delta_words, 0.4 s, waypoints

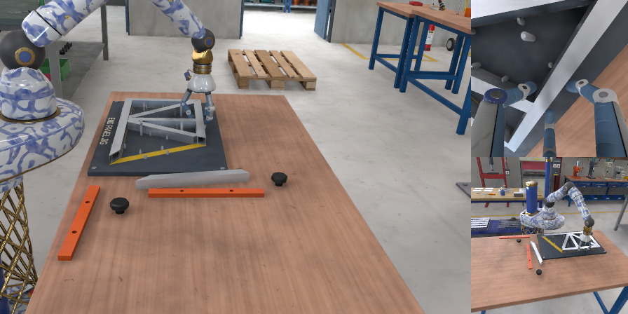R -82 565 1531, 0 100 -2, 99 0 11, 56, tips 0 -33 146, 32 19 146, -32 19 147. Base. Camera 604, 2 42 91, 100 -6 0

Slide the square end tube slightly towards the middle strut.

R up 11 close 1t500496500i499499500m500499500 B500500500
